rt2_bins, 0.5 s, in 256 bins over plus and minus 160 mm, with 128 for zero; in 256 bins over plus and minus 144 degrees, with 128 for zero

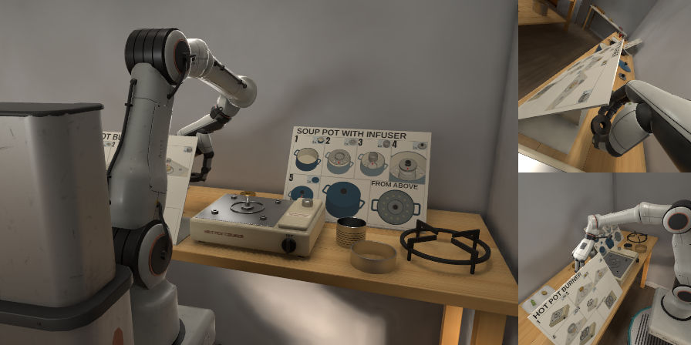R 587 99 139, 0 6 -100, 15 99 6, 45, tips 21 31 177, 34 96 178, 9 98 178, -14 60 80, -31 59 72. Base. Camera -534 -368 451, 94 22 -25, 22 -97 0

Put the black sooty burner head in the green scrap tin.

0 161 214 110 130 128 132 199 128 128 128 128 128 128 128 128 128 128 128 128 128 128 128 128 128 128
